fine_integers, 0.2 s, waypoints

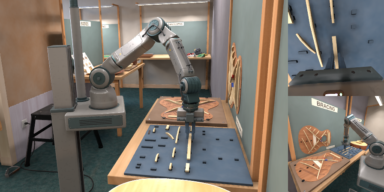R 438 -354 35, 0 -1 -100, 95 -31 0, 12. Base. Camera 134 -1399 482, 10 97 -24, 99 -11 -3
43825,-35374,3452,25378,18375,-84,1184,0,0,0

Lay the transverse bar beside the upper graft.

43864,-35285,5440,25421,18402,23,807,0,0,8
